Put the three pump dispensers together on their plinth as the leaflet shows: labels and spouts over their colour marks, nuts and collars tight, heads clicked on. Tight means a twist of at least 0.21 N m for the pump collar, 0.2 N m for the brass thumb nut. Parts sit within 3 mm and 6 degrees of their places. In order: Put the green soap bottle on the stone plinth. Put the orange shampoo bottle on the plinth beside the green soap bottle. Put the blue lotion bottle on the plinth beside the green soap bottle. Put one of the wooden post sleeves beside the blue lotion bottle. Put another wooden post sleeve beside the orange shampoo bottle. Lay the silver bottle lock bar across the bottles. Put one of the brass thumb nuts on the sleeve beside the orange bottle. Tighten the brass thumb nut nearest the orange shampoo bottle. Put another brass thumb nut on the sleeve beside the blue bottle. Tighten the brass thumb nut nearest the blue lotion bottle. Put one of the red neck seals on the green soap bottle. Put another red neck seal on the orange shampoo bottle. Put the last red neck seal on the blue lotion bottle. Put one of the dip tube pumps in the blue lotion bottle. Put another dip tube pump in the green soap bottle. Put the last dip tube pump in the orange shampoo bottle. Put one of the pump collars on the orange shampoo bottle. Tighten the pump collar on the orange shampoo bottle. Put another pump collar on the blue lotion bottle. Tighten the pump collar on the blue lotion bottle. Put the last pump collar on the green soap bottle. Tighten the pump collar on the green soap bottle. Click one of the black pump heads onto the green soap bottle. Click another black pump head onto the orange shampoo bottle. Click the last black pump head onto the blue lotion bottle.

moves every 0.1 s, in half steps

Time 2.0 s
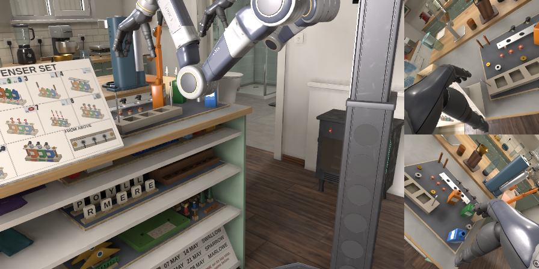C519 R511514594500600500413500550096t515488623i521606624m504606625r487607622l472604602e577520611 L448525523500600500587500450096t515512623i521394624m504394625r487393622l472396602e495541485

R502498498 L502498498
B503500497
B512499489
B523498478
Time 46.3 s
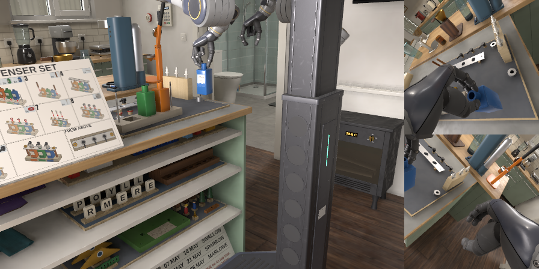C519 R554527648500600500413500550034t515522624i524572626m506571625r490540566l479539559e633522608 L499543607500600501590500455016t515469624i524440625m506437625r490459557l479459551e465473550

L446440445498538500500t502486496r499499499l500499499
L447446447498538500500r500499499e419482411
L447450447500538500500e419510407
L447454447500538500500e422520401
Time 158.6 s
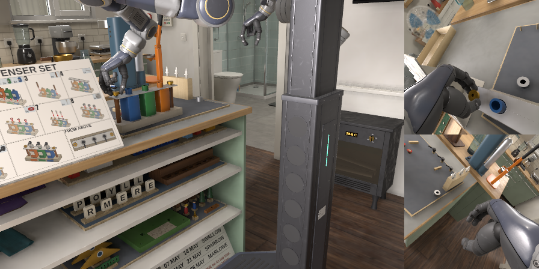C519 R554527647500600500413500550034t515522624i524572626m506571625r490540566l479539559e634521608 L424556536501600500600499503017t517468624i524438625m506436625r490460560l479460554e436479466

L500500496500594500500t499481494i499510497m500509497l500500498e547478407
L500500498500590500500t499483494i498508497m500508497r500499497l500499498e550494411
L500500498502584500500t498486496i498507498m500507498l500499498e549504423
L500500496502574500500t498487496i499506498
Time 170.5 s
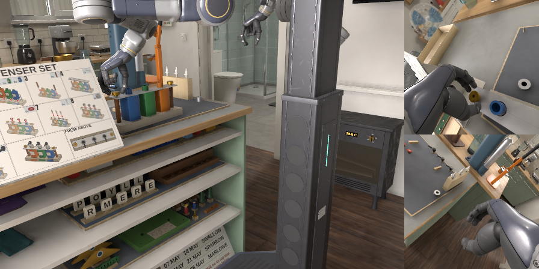C519 R554527648500600500413500550034t515522624i524572626m506571625r490540566l479539559e633521608 L424556536500600501597500524029t515475624i524431625m506431625r490461565l479461559e434491466

L504504496498416498500t500496500m500504500e481464590
L502498498498452498500t500496500i500503500m500504500e491460555
L502496498498482500500t500501500i500503500
Lm500499500e499488508
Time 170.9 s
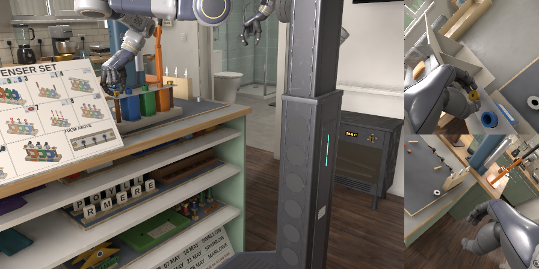C519 R554527648500600500413500550034t515522624i524572626m506571625r490540566l479539559e633521608 L424556536499600500580500560021t515471624i524435625m506435625r490460566l479461560e431485478

L502502496500512498500t500498499i499499500m500501499e504478500
L502500498500552498500t501484496i499504499m500507497r500500498l500500498e511466465
L502500498500586498500t502473491i498510497m500513495r500500497
L502498496500600500500t503468487i498514495m499516493l501500497
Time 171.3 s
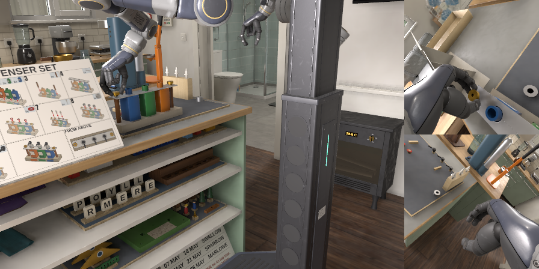C519 R554527648500600500413500550034t515522624i524572626m506571625r490540566l479539559e633521608 L424557536500600500592500538019t516470624i523436625m506436625r490460565l479461559e434480471

L500498496502600500500t502471488m499515494r500500497
L500498496502596500500t502474489i498512496m499514494r500500497l501499497e551478403
L500498496500590500500t501476491i499511497m500513495e551496409
L500498496500580502500t500478492i499510497m501512495r500500497l500500498
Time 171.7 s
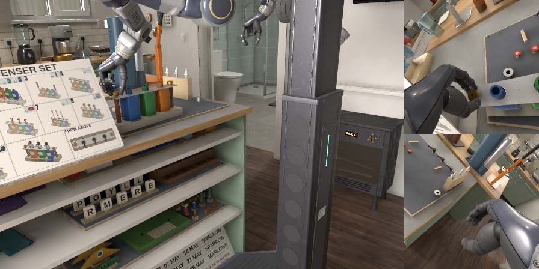C519 R554527648500600500413500550034t515522624i524572626m506571625r490540566l479539559e633522608 L425557536501600499591499459017t517468624i523436625m505437625r490460561l479460555e443477451

L500500496502570500500t499481493i499509497m501511496r500500497l500500498
L500500496502564498500t498484495i499507498m500509497l500500498e531490467
L500500498502560500500t498486495i499506498m500508497r500499497l500499498e524498474
L500500498502556500500t498487496l500499498e514504483
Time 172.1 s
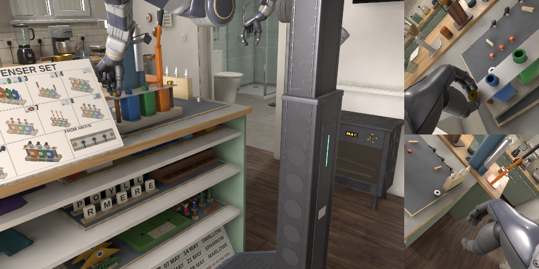C519 R554527648500600500413500550034t515522624i524572626m506571625r490540566l479539559e633522608 L424557535500600499560499420018t516469624i524437625m506436625r491460558l479460553e450475442

L498500498502554500500i499505499m500508497
L498500498500554500500t499488496i499504499r499499499l500499498e502552482
L500500500500560500500t500484495i499505499e500606478
L500500500502568500500t500483495i499506498r499499499e499640488
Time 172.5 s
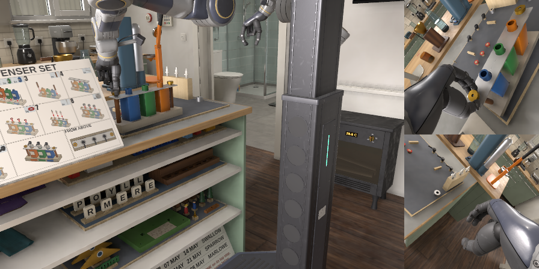C519 R554527648500600500413500550034t515522624i524572626m506571625r490540566l479539559e633522608 L424557535500600499523499403018t515470624i523437625m506437625r490458556l478458551e451486438

L500498500502566500500m500508497r500498499e494614505
L500498500502542500500
L502498500500516500500
L502498500
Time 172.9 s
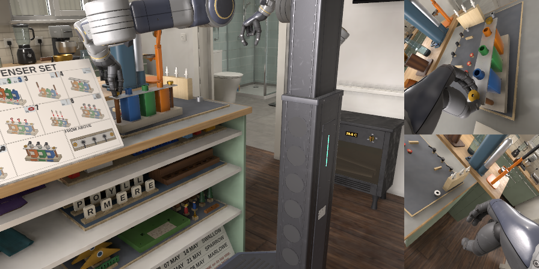C519 R554527647500600500413500550034t515522624i524572626m506571625r490540566l479539559e633522608 L424557535500600501492501400018t516470624i523437625m506437625r490457556l478458550e451501439

hold
Lt499488496i500504499m500506498
Lt500496499i500501499m500502499
L500500500498492500500t500501500i500499500m500499500
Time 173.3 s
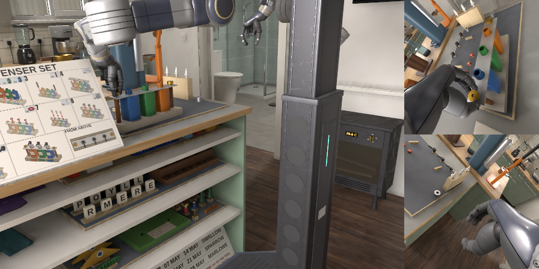C519 R554527647500600500413500550034t515522624i524572626m506571625r490540566l479539559e633522608 L424557535500600500491500400019t516470624i524437625m507437625r490457556l478458550e451501439

L500498500498466500500t500502500i500497500m500498500e505468491
L502498500500440500500t500503500i500496500m500496500e511438485
L504498498500432500500t500503500i500496500m500496500
L504498498500434502500i500499500e501420506
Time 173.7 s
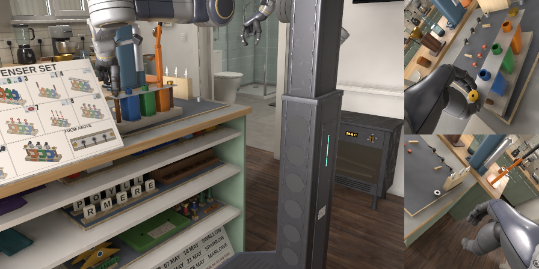C519 R554527647500600500413500550034t515522624i524572626m506571625r490540566l479539559e633522608 L424556535501600499528499404026t516474624i524433624m507433625r490457556l478458550e452490437

L502498498500438500500t500502500i500499501m500498500r500502504l500502504
L502498500500440500500i500499501m500498500l500501503
L502498500500432500500i500498501r500502507l501502506
L500496500502426500500t499501500l501501503
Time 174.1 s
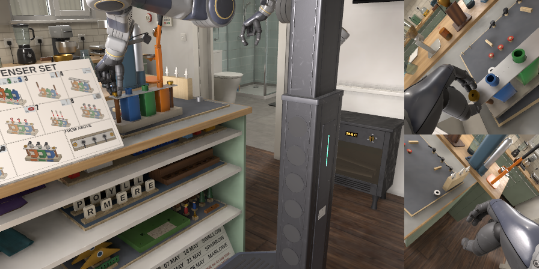C519 R554527648500600500413500550034t515522624i524572626m506571625r490540566l479539559e633522609 L424556535501600499569499427030t516475624i524432625m507430625r490459560l478460554e450484440

L500496500502418502500l500500502
L500498498500408502500i500499500r500500502l500500502e445532572
L500500500498402500500r500500502
L500502500498400500500r500500502e442532608
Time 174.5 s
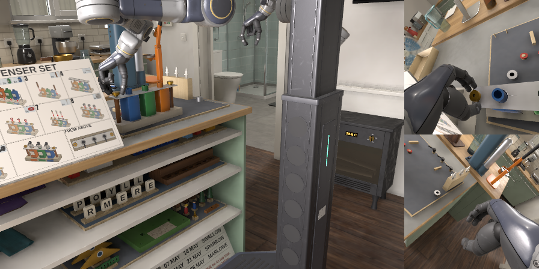C519 R554527647500600500413500550034t515522624i524572626m506571625r490540566l479539559e633521608 L424556535500600501599500485031t515476624i524430626m507430625r490459564l478460557e440491454

L502504500498400500500t500495500i500506500m500504500r500501502l501501502e452530609
Re500498500 L504504498498400500500i500506500e462498610
L504502498498422500500i500506500m500504500e476484585
L504498498498462500500t500496500i500503500m500504500
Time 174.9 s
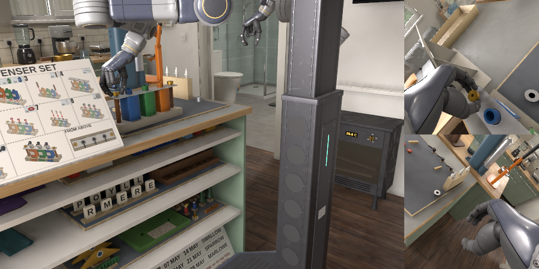C519 R554527648500600500413500550034t515522624i524572626m506571625r490540566l479539559e633521608 L424557536499600501586500551023t515472624i524436626m507433625r490460566l479461559e432492474

L504498496498490498500t501495499i499503499m500502499
Lt502484495i499509497m499507497r500500498l500499498
L502500496500522498500t502476491i498514495m499511495r500500497
L500500496500562500500t502479492i498513496m499509496l501500497e515474448
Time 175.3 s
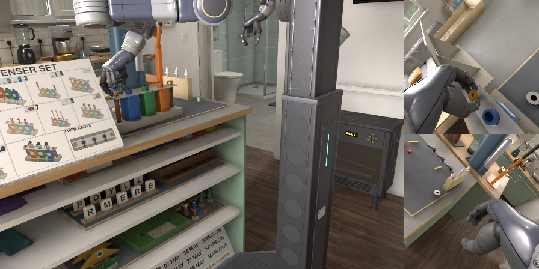C519 R554527648500600500413500550034t515522624i524572626m506571625r490540566l479539559e634521608 L424557536500600500585500553018t515469624i524436625m506435624r490460565l479461558e432492474

L500500496500588500500i498513496m500509497r500500497l501500497e525462421
L502498496500598500500t501480493r500500497
L500500496500600500500t500481494r500500497l500500498e549468399
L500500498500600500500t500483495i497510497m500507498r500500497l500500498
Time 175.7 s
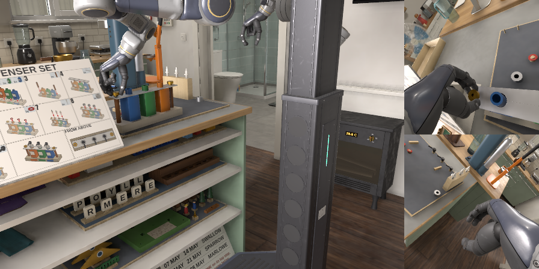C519 R554527647500600500413500550034t515522624i524572626m506571625r490540566l479539559e633521608 L424557535500600500598500481016t516469624i525438625m506437624r490460561l479461555e439484455

L500500498500594500500t499484495m500506498l500500498e557466420
L502500498502584498500t499486495i498508497m500505498r500499497l500499498
L502500498502576498500t499488496i499507498m501504499
L500500496502566500500t499489497l500499499e524474482
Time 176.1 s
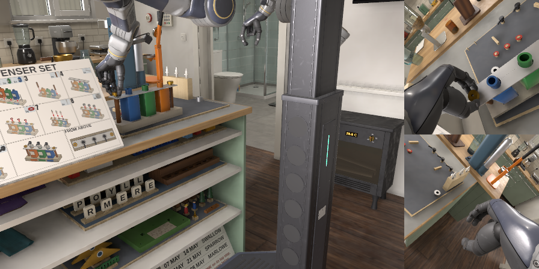C519 R554527648500600500413500550034t515522624i524572626m506571625r490540566l479539559e633521608 L424557535501600499567499426017t515469624i524438625m506436624r490460558l479460552e449476443

L500500498502558500500t500487497i499508498r499499499l500499499e514500483
L500500498502554500500t500487496m500505498
L500500498502556500500e504562480
L500500500500562500500t500488496i498507498r500499499l500499499e502618476
